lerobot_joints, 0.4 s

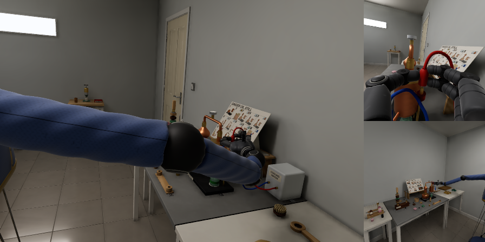R joints 83 15 -119 49 41 37 -165, 1092 131 309, 21 98 3, 97 -22 6, 11, tips 0 -19 159, 15 15 159, -15 15 159. Torso joints 726. Base. Camera 429 -844 656, 36 90 -23, 93 -35 7
{"j1.pos": 83.4, "j2.pos": 15.5, "j3.pos": -118.5, "j4.pos": 48.9, "j5.pos": 40.9, "j6.pos": 37.2, "j7.pos": -164.7, "grip.pos": 7, "thumb_x.pos": 0.0, "thumb_y.pos": -18.7, "thumb_z.pos": 158.5, "index_x.pos": 15.2, "index_y.pos": 14.5, "index_z.pos": 159.3, "middle_x.pos": -15.2, "middle_y.pos": 14.7, "middle_z.pos": 158.6, "t1.pos": 726.3, "forward.pos": 0.0, "left.pos": 0.0, "turn_left.pos": 0.0}

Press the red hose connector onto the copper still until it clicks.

{"j1.pos": 82.4, "j2.pos": 14.6, "j3.pos": -118.4, "j4.pos": 46.9, "j5.pos": 41.4, "j6.pos": 38.5, "j7.pos": -165.3, "grip.pos": 0, "thumb_x.pos": 0.0, "thumb_y.pos": 8.3, "thumb_z.pos": 137.5, "index_x.pos": 15.2, "index_y.pos": -7.3, "index_z.pos": 147.6, "middle_x.pos": -15.2, "middle_y.pos": -4.4, "middle_z.pos": 149.3, "t1.pos": 726.4, "forward.pos": 0.1, "left.pos": -0.1, "turn_left.pos": 0.0}
